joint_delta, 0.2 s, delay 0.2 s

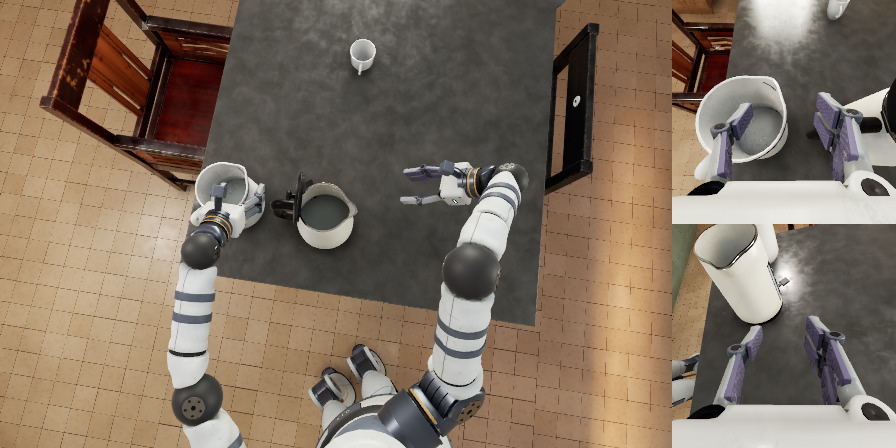R joints 155 20 -57 90 -108 85 -125, 413 -442 945, 53 53 -66, 62 -78 -12, 55. L joints 118 -4 87 38 104 52 -4, 636 -107 970, 48 -52 -71, -71 -70 3, 79. Torso joints 410. Camera 310 -145 1878, 14 -10 -98, -59 -81 0

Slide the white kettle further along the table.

R524330568606668412510495 L587676472819461497677541
